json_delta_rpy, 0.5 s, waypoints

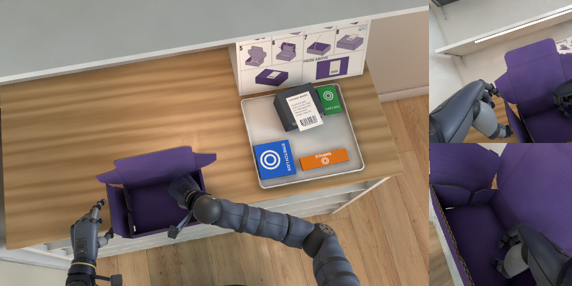R 533 64 817, -1 0 -100, 88 47 0, 13, tips 13 25 124, 16 63 123, 6 44 71, -10 40 63, -21 39 57. L 507 263 942, 53 -39 -76, -83 -5 -55, 46, tips 14 -6 124, 15 -89 126, 6 -44 75, -10 -40 66, -22 -39 59. Base. Camera 253 39 2115, 31 -9 -95, -25 -97 1

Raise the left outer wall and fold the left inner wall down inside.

{"right": {"position": {"x": 1.7, "y": -0.9, "z": -13.9}, "rotation": {"roll": 0.0, "pitch": -0.2, "yaw": -0.1}, "grip": 0.21, "thumb": {"thumb_x": 3.5, "thumb_y": -2.0, "thumb_z": 1.3}, "index": {"index_x": -1.4, "index_y": 10.2, "index_z": 2.8}, "middle": {"middle_x": 0.0, "middle_y": -0.3, "middle_z": 3.6}, "ring": {"ring_x": 0.0, "ring_y": 0.0, "ring_z": 2.2}, "little": {"little_x": 0.2, "little_y": 0.0, "little_z": 2.7}}, "left": {"position": {"x": 3.4, "y": -25.5, "z": 3.3}, "rotation": {"roll": -0.6, "pitch": 3.7, "yaw": 0.0}, "grip": 0.46, "thumb": {"thumb_x": 1.4, "thumb_y": -1.4, "thumb_z": 0.1}, "index": {"index_x": 0.1, "index_y": 0.1, "index_z": 0.0}, "middle": {"middle_x": 0.0, "middle_y": 0.0, "middle_z": -0.1}, "ring": {"ring_x": 0.0, "ring_y": 0.1, "ring_z": 0.0}, "little": {"little_x": 0.2, "little_y": 0.0, "little_z": 0.0}}}
